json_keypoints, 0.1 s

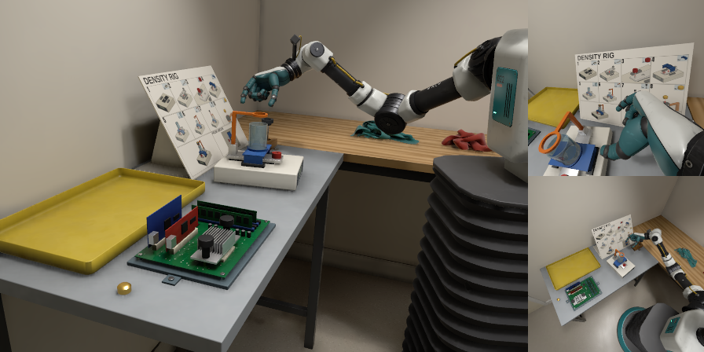R 620 -381 190, 21 69 -69, 96 -28 1, 50, tips 15 2 124, 15 91 126, 6 44 74, -10 41 66, -22 39 59. Base. Camera 522 876 396, 5 -94 -33, -100 -7 4
{"arm": {"points": [594.5, -464.5, 272.5, 586.1, -371.4, 189.6, 653.0, -391.0, 190.1], "thumb": [14.9, 2.5, 124.4], "index": [15.0, 90.7, 125.7], "middle": [5.7, 43.7, 74.1], "ring": [-10.0, 40.7, 66.0], "little": [-21.6, 39.3, 59.0]}, "base": [0.0, 0.0, 0.000]}

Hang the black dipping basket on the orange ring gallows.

{"arm": {"points": [575.6, -515.5, 255.0, 575.5, -419.3, 175.4, 640.4, -443.9, 175.8], "thumb": [15.3, 2.1, 124.5], "index": [15.0, 91.0, 125.7], "middle": [6.2, 43.6, 73.4], "ring": [-10.0, 40.7, 65.5], "little": [-21.3, 39.4, 59.1]}, "base": [-0.1, 0.0, 0.000]}
